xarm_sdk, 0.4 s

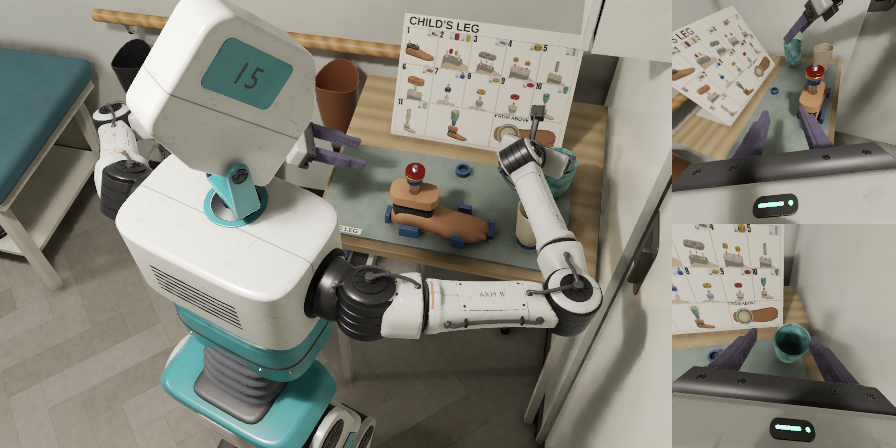R 655 -336 174, 76 -3 -65, -3 -100 0, 98. L 464 21 183, 53 -66 -53, -78 -63 0, 54. Base. Camera -400 -527 1285, 49 35 -80, 51 -86 -7
right.set_servo_cartesian([655.0, -336.3, 174.3, 179.6, -49.2, -1.6])
right.set_gripper_position(650)
left.set_servo_cartesian([463.8, 21.2, 183.3, 179.6, -57.9, -50.9])
left.set_gripper_position(356)
base.move(0.0, 0.0, 0.0)

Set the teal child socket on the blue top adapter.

right.set_servo_cartesian([685.2, -357.9, 156.8, 179.7, -50.8, -9.1])
left.set_servo_cartesian([462.5, 54.1, 154.4, 180.2, -59.7, -50.0])
